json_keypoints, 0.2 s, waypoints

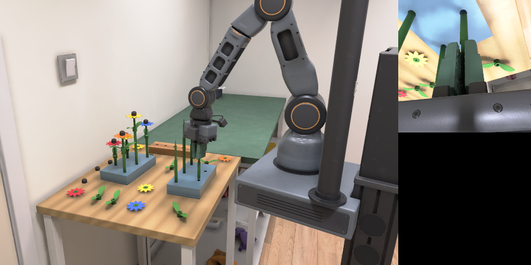R 361 99 132, 1 8 -100, -100 8 0, 6. Base. Camera -198 960 544, 52 -80 -31, -84 -55 1
{"arm": {"points": [359.9, 89.9, 251.6, 373.8, 98.1, 132.0, 348.0, 100.2, 132.0]}, "base": [0.0, 0.0, 0.000]}

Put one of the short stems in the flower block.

{"arm": {"points": [360.5, 90.7, 246.7, 371.6, 99.2, 127.1, 351.6, 100.8, 127.1]}, "base": [0.1, 0.0, -0.001]}
